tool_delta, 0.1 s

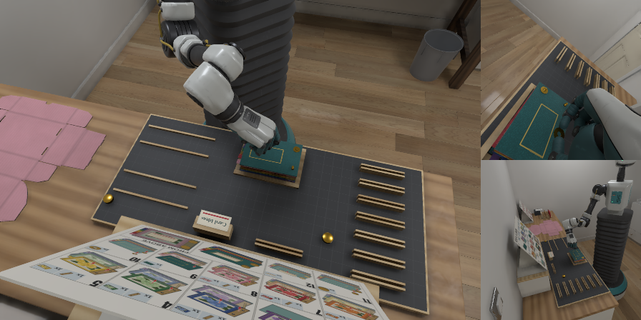R 31 621 431, 3 100 1, 96 -2 -26, 5, tips 18 31 106, 19 59 108, 6 44 65, -10 42 58, -21 41 53. Base. Camera 725, -2 85 53, 100 3 0

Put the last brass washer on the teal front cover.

R492555505501498501496t500501499i501496498m500500500r499500501l500500500 B500500500
